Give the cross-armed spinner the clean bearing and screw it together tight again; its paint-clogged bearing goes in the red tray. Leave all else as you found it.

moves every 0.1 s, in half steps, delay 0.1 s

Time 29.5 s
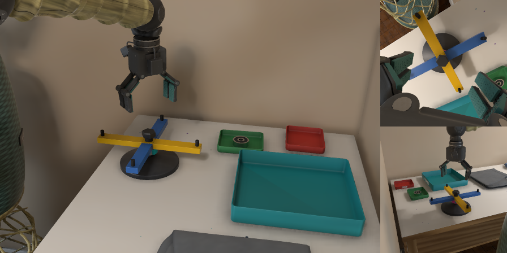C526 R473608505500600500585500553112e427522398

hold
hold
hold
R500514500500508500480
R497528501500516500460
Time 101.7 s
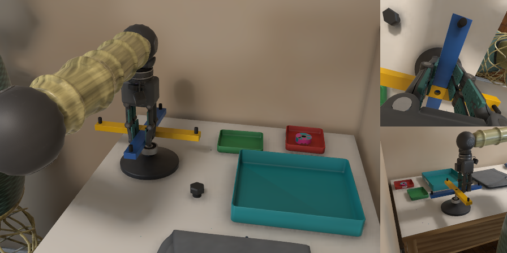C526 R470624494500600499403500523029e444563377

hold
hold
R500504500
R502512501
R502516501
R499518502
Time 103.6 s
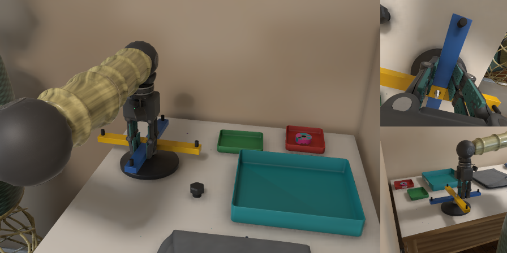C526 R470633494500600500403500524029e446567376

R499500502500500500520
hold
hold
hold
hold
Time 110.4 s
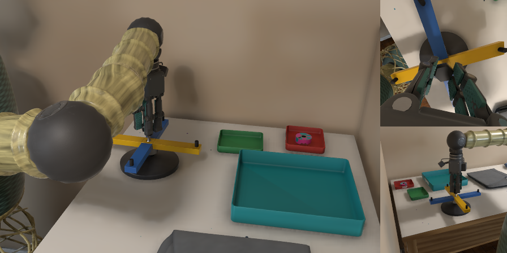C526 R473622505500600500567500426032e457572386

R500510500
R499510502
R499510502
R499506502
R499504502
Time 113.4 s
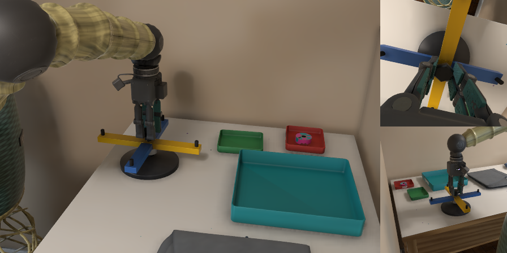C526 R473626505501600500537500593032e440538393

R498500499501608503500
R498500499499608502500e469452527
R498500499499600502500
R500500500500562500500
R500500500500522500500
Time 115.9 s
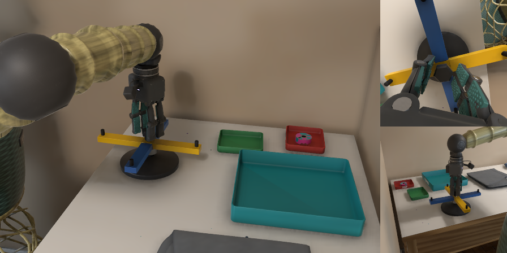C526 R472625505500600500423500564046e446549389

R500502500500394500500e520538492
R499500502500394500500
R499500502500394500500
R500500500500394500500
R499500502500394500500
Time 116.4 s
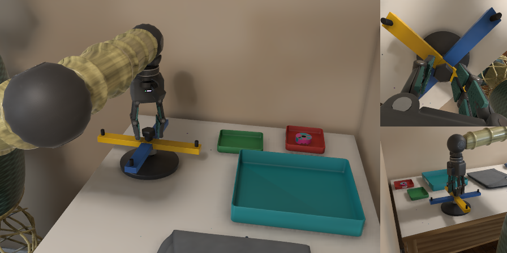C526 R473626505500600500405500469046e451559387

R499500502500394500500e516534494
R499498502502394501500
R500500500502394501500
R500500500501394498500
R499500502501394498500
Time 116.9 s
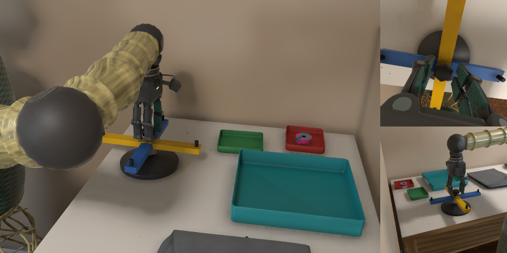C526 R473625505500600500475500403046e455567386

R499500502500394500500
R499500502500394500500e514530500
R499500502500400500500
R500500500500438500500
R500500500500480500500
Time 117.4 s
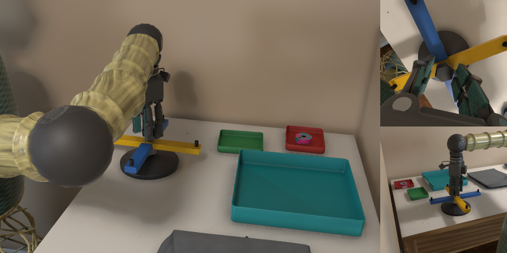C526 R473625505500600500564500423046e458574386

hold
R500500500500500500476
hold
hold
hold
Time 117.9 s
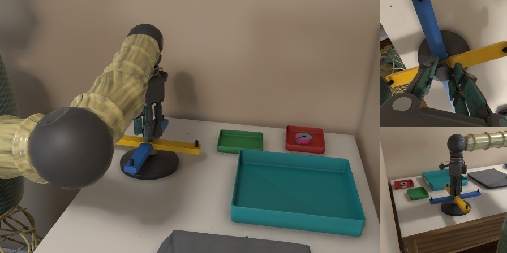C526 R473625504500600500567500426032e458574386

R499500502500508500500
R499500502500546500500
R499500502500584500500
R499500502500602500500
R499500502499606502500e491478503
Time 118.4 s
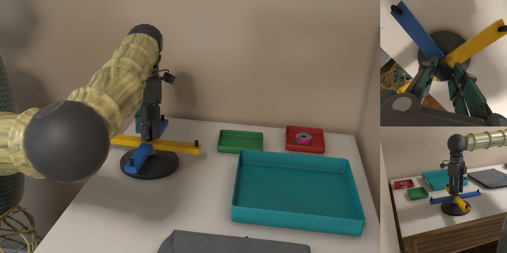C526 R473626505500600500530500405032e457572385

R500500500497606501500
R500500500497606501500
R500500500499608502500e491474503
R500500500499608502500
R501500498499606502500
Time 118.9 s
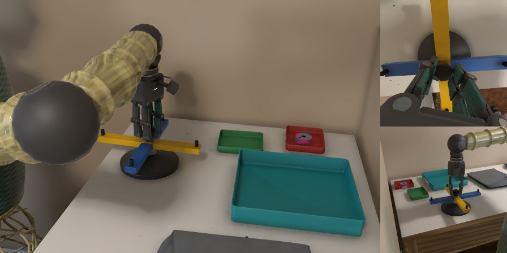C526 R473626505501600501435501424032e454565386

R499500497498606503500
R499500497498606503500e488474507
R499500497498608503500
R499500497498608503500
R498500496499606504500
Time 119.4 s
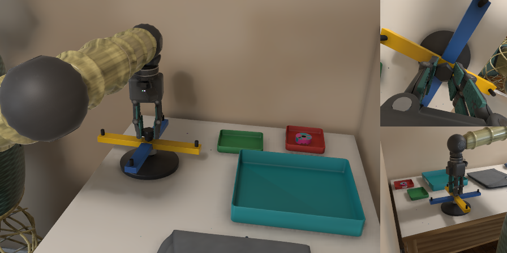C526 R473626505501600500401501514032e450557388

R498500496499606504500e485472504
R498498496499606504500
R497498498501606503500
R497498498501608503500e482468509
R497498498501608503500
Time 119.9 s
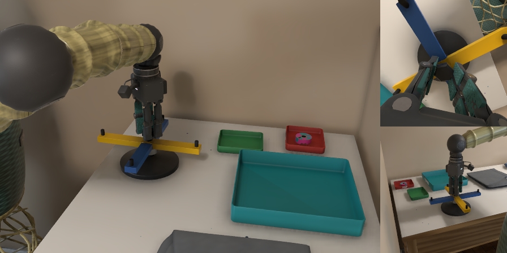C526 R473626505501600500459501591032e445547390

R497498498501606503500
R497498498501606503500
R496498499502606501500e475462512
R496498499502606501500
R497498501502606501500
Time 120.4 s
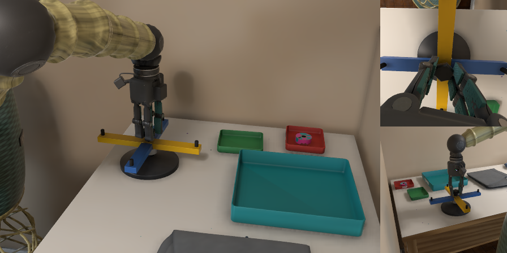C526 R473626505501600499555500584032e439536395

R497498501502606501500
R497498501502600501500
R497498501502562501500
R500498500500522500500
hold
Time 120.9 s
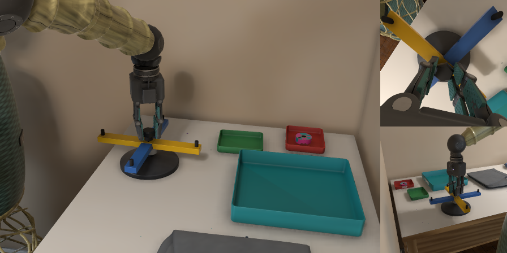C526 R473626505500600500598500521032e432524401

hold
R499498502501498498514
hold
hold
hold
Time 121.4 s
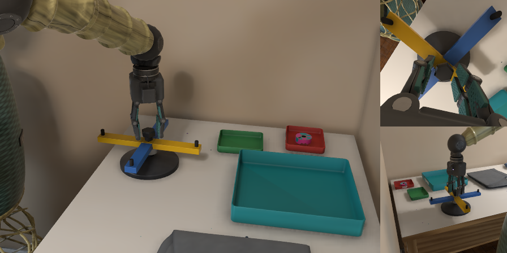C526 R473626505500600500598500521046e431523401

R500500500500492500500e507512493
R500500500500456500500
R500500500500416500500
R500500500500398500500
R499500502500394500500
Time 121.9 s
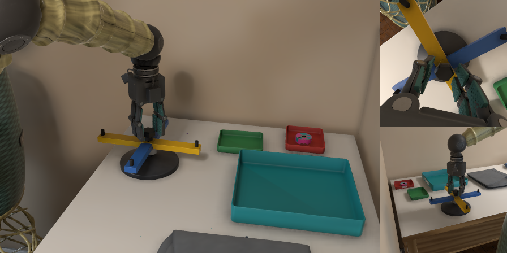C526 R473626505500600500580500560046e435529398

R499500502500394500500
R499502502500394500500e532552478
R500502500500394500500
R500500500500392500500
R499500502500394500500
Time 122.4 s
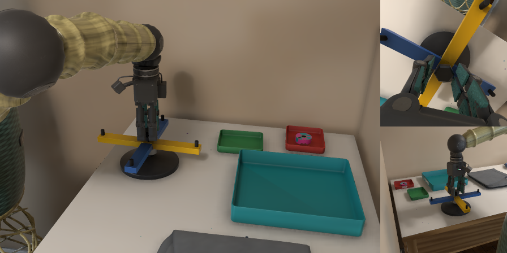C526 R473626505500600500492500600046e442542392

R499500502500394500500
R500500500500396500500e521542487
R499500502502394501500
R499500502502394501500
R499500502500394500500
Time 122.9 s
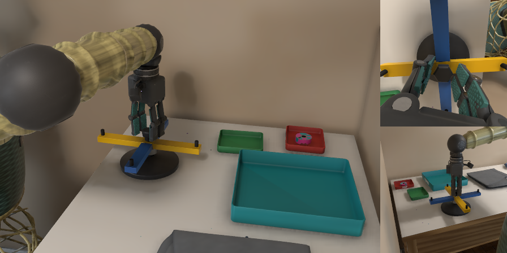C526 R473626505500600500412500547046e448553388

R500500500500394500500
R499502502500394500500
R499500502500394500500e518534495
R499500502500394500500
R500500500500394500500
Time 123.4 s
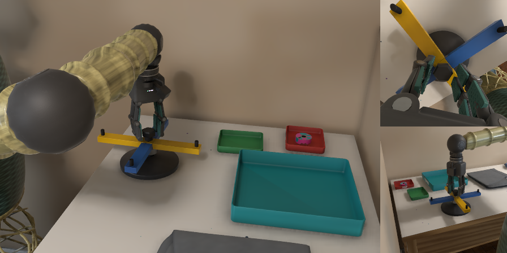C526 R472626505500600500413500451046e452561387

R500500500502394501500
R500500500502394501500
R499500502501394498500e512530496
R499500502501392498500
R499500502500394500500
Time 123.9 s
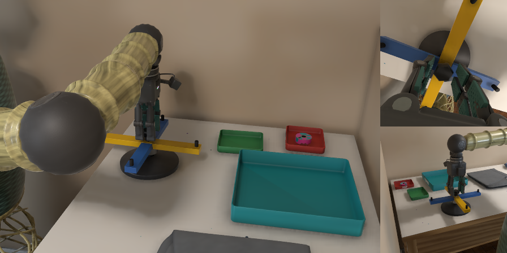C526 R473626505500600500495500400046e455569386

R499500502500394500500
R499500502500402500500
R500502500500440500500e507518500
R502500501500478500500
R500500500500496500500
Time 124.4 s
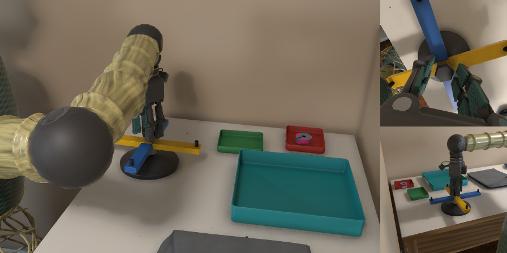C526 R473626505500600500567500425046e458574386

R499498502500500500476
hold
hold
hold
R499500502500508500500
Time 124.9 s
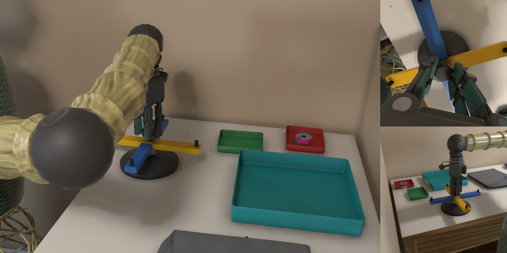C526 R473626504500600500567500426032e458575386

R499500502500544500500
R499500502500584500500
R499500502500604500500e492480502
R499500502499606502500
R500500500499606502500
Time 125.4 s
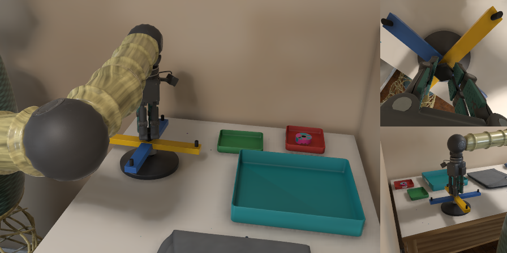C526 R473626505500600500510500401032e456571386

R500500500497608501500
R500500500497608501500e491474503
R500500500499608502500
R498500499499606502500
R498500499499606502500
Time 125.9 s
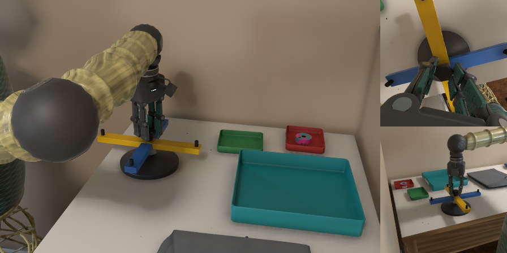C526 R473626505501600501421501438032e453564386

R499500497498606503500e489474505
R499500497498606503500
R499500497499606502500
R498500499498606503500
R497500498499606504500e486472507
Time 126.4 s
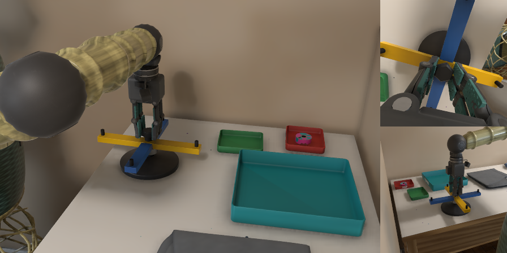C526 R473626505501600500406501533032e449555388

R497500498501606503500
R497500498501606503500
R497500498501608503500
R497500498501606503500e482468509
R497500498501606503500
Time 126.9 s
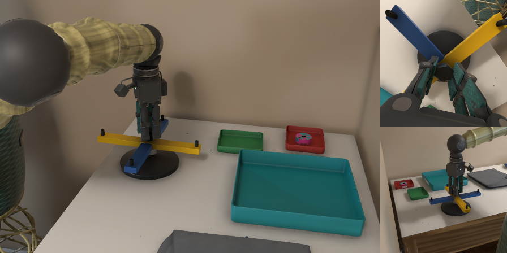C526 R473626505501600500478501598032e444545391

R497500498501608503500
R498500499501606503500
R498500499502606501500e475462515
R498500499502608501500
R498498499502608501500
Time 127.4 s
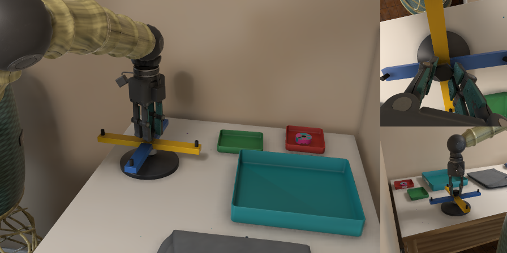C526 R473626505500600499571500571032e438534395

R498498499502598501500
R500498500500562500500
hold
R500498500
hold
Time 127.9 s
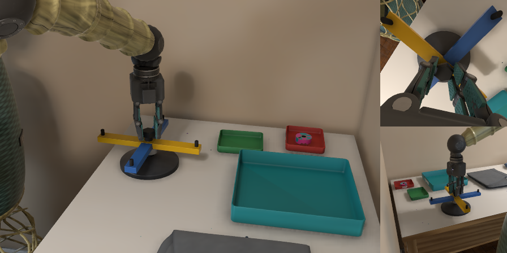C526 R473626505500600500598500521032e432525401

R500500500500500500500
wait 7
R500500500500500500514
hold
hold
hold
hold
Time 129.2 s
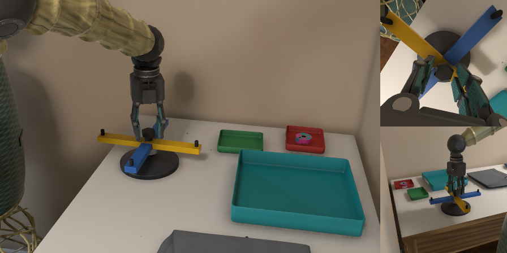C526 R473626505500600500598500521046e432525401

R499498502500472500500
R499498502501428498500
R500500500501402498500
R500502500500394500500
R500502500500394500500e532552474
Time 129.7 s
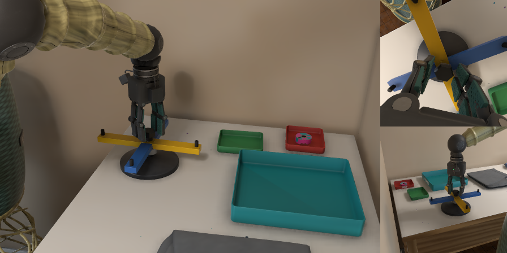C526 R473626505500600500572500569046e436531397

R499500502500394500500
R500500500500394500500
R499500502500394500500
R499500502500394500500e523546484
R500502500500394500500
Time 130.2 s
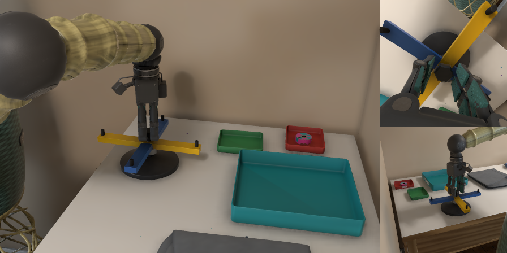C526 R473626505500600500480500598046e443543391

R500502500500396500500
R499500502500396500500
R499500502500394500500
R500500500502394501500e518538491
R499500502502394501500
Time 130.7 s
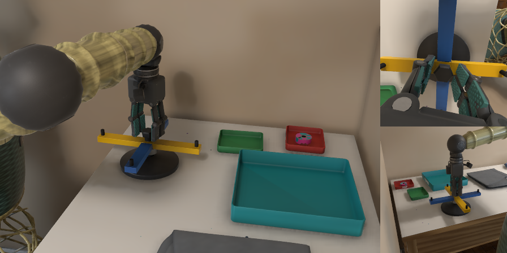C526 R473626505500600500407500536046e448553388

R499500502500394500500
R499500502500392500500
R499500502500394500500e516534494
R500500500500394500500
R500500500500394500500
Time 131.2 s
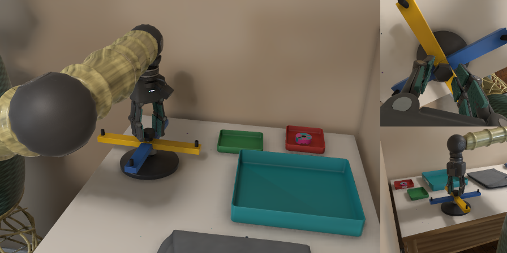C526 R473626505500600500420500441046e453562387

R499500502502394501500
R499500502502394501500
R500500500501394498500e512532496
R499500502501394498500
R499502502500396500500
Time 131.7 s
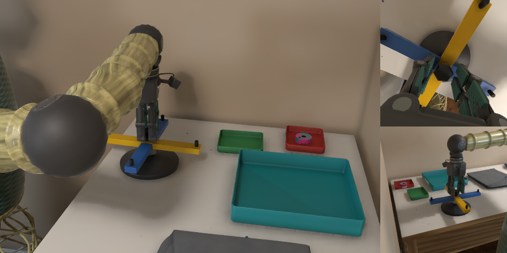C526 R473626505500600500508500400046e456570386

R499500502500398500500
R500500500500420500500
R500500500500462500500
hold
hold
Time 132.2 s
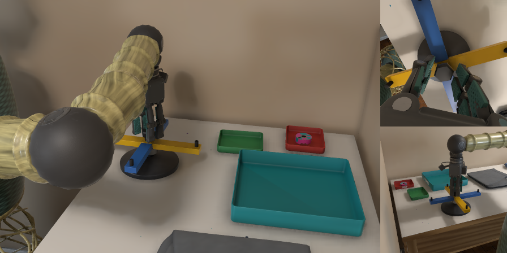C526 R473626505500600500567500426046e458574386

R499498502500502500476
hold
hold
R499500502
hold
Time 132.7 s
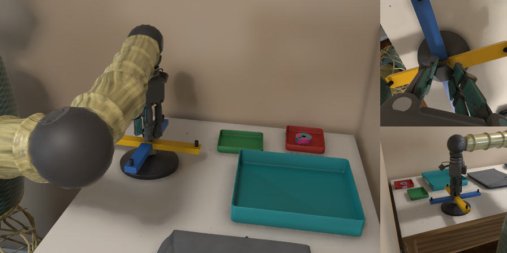C526 R473626504500600500567500426032e458574386

hold
R499500502500522500500
R499500502500564500500e496492499
R499500502500592500500
R499500502500604500500
R500500500497606501500
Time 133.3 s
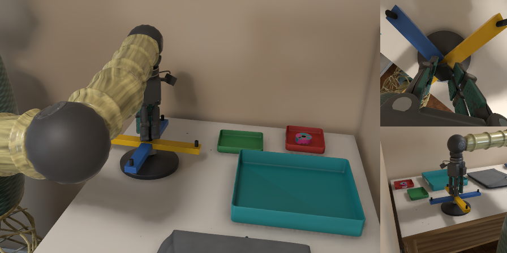C526 R473626505500600500522500402032e457572386

R500500500499606502500e490476500
R500500500499606502500
R500500500497606501500
R500500500497606501500e491474503
R499500497499608502500
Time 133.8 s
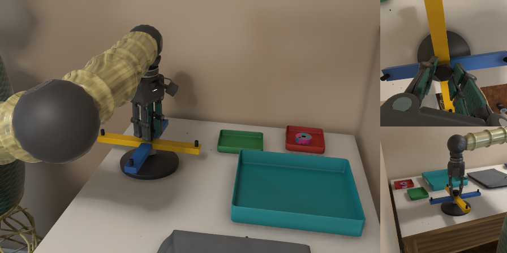C526 R473626505501600500430501429032e454564386

R499500497499606502500
R499500497498606503500
R499500497498606503500
R499500497498608503500e488472507
R498500496498606503500
